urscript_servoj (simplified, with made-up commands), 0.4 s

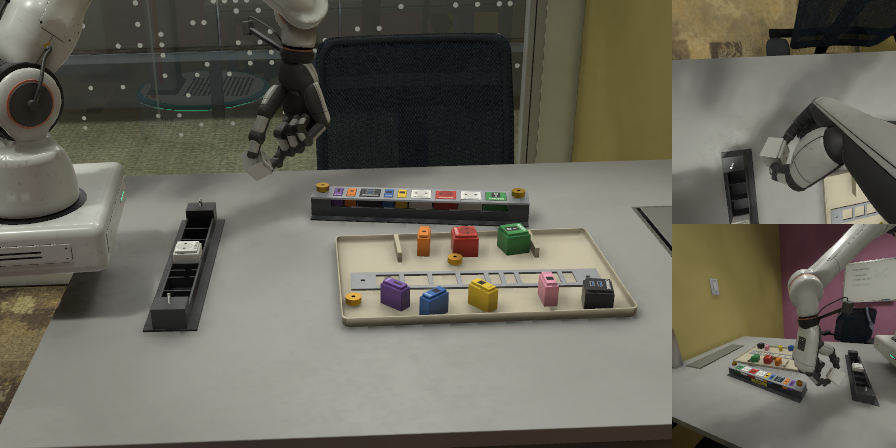R joints -35 32 98 -20 70 -29, 437 278 118, -52 -49 -70, 48 50 -72, 22, tips 21 36 176, 21 95 178, 10 64 89, -14 61 79, -31 59 72. Torso joints 504. Base. Camera 420 -1419 741, 8 91 -41, 99 -10 -2
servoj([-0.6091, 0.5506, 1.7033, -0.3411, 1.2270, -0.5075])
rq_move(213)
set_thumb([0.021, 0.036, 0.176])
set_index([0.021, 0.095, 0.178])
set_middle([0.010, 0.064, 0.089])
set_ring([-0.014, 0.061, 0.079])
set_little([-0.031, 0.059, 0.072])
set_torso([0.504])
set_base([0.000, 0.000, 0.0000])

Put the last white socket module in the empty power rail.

servoj([-0.8039, 0.4479, 1.9244, -0.6525, 1.3158, 0.0378])
rq_move(241)
set_thumb([0.022, 0.053, 0.172])
set_index([0.024, 0.079, 0.174])
set_little([-0.031, 0.059, 0.073])
set_base([0.000, 0.000, -0.0001])
